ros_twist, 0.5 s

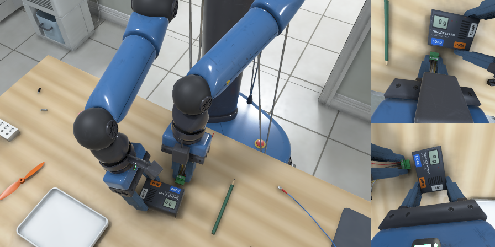R 483 -327 821, 15 29 -95, 88 -47 0, 60. L 449 -240 817, 21 -12 -97, -49 -87 0, 20. Camera 808 -284 1519, -58 8 -81, 16 99 -1

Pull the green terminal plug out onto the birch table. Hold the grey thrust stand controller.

right_twist: {linear: {x: 0.000, y: 0.000, z: 0.000}, angular: {x: 0.00, y: 0.00, z: 0.00}}
right_gripper: {position: 0.051}
left_twist: {linear: {x: -0.015, y: 0.007, z: -0.007}, angular: {x: 0.09, y: 0.16, z: 0.05}}
left_gripper: {position: 0.010}
